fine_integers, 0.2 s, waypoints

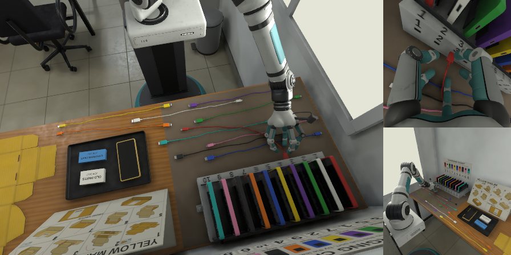R 691 408 862, 80 -3 -60, -21 -95 -24, 59, tips 0 -39 146, 36 -12 147, 22 30 146, -22 30 147, -35 -11 146. Base. Camera 843 25 1599, -38 6 -92, 20 98 -2
69135,40796,86201,-26701,4576,-13366,5947,0,-3879,14621,3551,-1175,14672,2205,2978,14638,-2168,3042,14674,-3540,-1127,14649,0,0,0

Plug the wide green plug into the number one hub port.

67841,40785,87769,-26699,4598,-13375,5865,0,-3785,14709,3571,-1195,14682,2213,3007,14634,-2221,3077,14667,-3602,-1132,14650,12,-2,-3
